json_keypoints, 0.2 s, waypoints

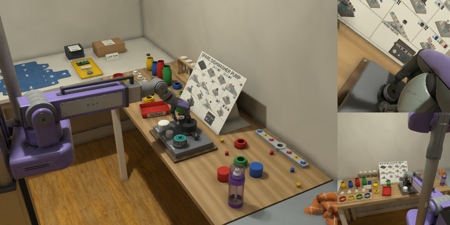R 667 135 913, -1 0 -100, 100 7 -1, 16, tips 15 23 122, 15 72 123, 6 36 85, -8 31 77, -18 32 69. Base. Camera 207 -1366 1856, 22 84 -50, 96 -28 -5
{"arm": {"points": [668.7, 136.1, 1033.4, 649.3, 134.2, 913.6, 684.8, 136.8, 913.1], "thumb": [15.4, 23.4, 122.1], "index": [15.4, 72.2, 122.9], "middle": [6.1, 35.7, 85.1], "ring": [-8.3, 31.1, 77.4], "little": [-17.9, 32.0, 69.0]}, "base": [0.0, 0.0, 0.000]}

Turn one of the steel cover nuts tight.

{"arm": {"points": [668.0, 134.9, 1034.4, 652.8, 125.8, 914.4, 682.7, 143.6, 914.3], "thumb": [15.3, 25.4, 122.1], "index": [15.3, 71.8, 122.9], "middle": [6.2, 36.5, 86.5], "ring": [-8.3, 31.2, 77.3], "little": [-17.8, 32.4, 70.8]}, "base": [-0.1, 0.0, 0.000]}
